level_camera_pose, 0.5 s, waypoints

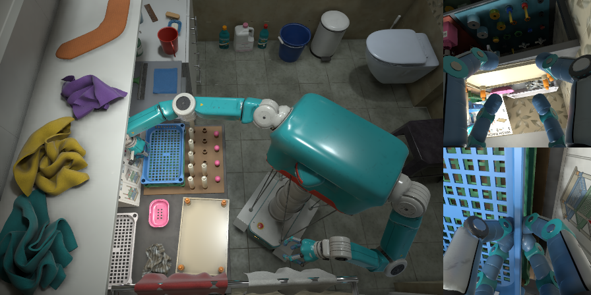R -337 1227 534, 27 96 0, -70 20 68, 3, tips 0 -9 122, 8 0 123, 0 8 122, -10 0 122. L 286 1192 97, -64 76 1, 39 34 -85, 50, tips 0 32 123, 32 0 123, 0 -32 123, -32 0 123. Base. Camera 1316, 1 91 42, 100 -1 0
R416807384527596500430520568003t500500500i500500500m500500500r500500500 L571798274436576501539534415050t500500500i500500500m500500500r500500500 B500500500

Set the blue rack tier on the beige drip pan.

R416798384528596500430521568000t500529475i460500455m500462458r539500458 L572798275435576501539534415050m500499500r501500500
